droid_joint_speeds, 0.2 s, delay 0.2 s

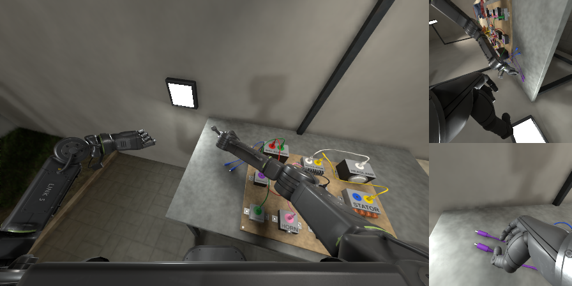R joints 48 10 -66 63 1 -65 123, 666 -56 21, 42 33 -84, 62 -78 0, 7, tips 14 25 91, 15 53 91, 5 36 63, -8 34 56, -18 33 50. L joints -2 51 8 121 -90 54 75, 492 261 219, 86 -13 -50, 15 99 0, 32, tips 12 -9 91, 13 -70 92, 6 -37 62, -8 -34 55, -18 -32 50. Torso joints 821. Base. Head 0 50. Camera 131 2 622, 64 0 -77, 0 -100 0

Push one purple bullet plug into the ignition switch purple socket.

[0.00, -0.01, 0.00, -0.02, 0.00, 0.01, 0.00, 0.92, 0.000, 0.000, 0.000, 0.000, 0.000, 0.000, 0.000, 0.000, 0.000, 0.000, 0.000, 0.000, 0.000, 0.000, 0.000, 0.00, 0.00, 0.00, 0.00, 0.00, 0.00, 0.00, 0.60, 0.000, 0.000, 0.000, 0.000, 0.000, 0.000, 0.000, 0.000, 0.000, 0.000, 0.000, 0.000, 0.000, 0.000, 0.000, 0.000, 0.000, 0.000, 0.00, 0.00, 0.00]
